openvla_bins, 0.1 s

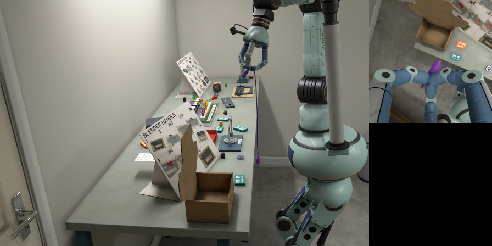R 223 -186 1313, -25 97 4, 33 5 94, 1, tips 0 -10 132, 5 2 130, -8 5 132. Base. Camera 1629, -9 -94 -34

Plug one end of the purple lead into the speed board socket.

128 128 128 128 128 128 1 128 128 128 128 128 128 128 128 128 128 115 128
